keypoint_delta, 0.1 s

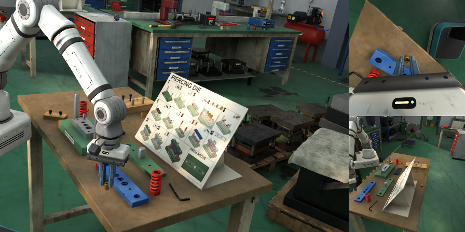R -130 600 934, 0 100 -1, -98 0 20, 15. Base. Camera 652, 4 37 93, 99 -11 0

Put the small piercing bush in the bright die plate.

R487469533486500502515500496 B500500500
